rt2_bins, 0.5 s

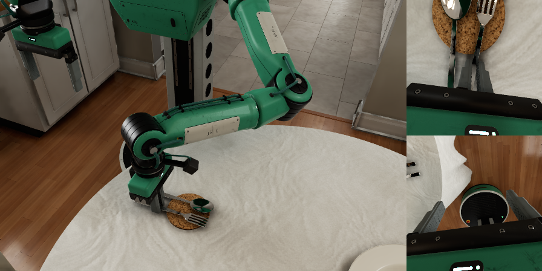R 596 11 245, 0 0 -100, 0 -100 0, 110. L 662 283 15, 0 5 -100, 100 1 0, 9. Camera 1088 576 673, -69 -29 -66, -39 92 0

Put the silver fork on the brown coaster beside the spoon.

0 128 128 128 128 128 128 0 128 129 128 128 128 130 197
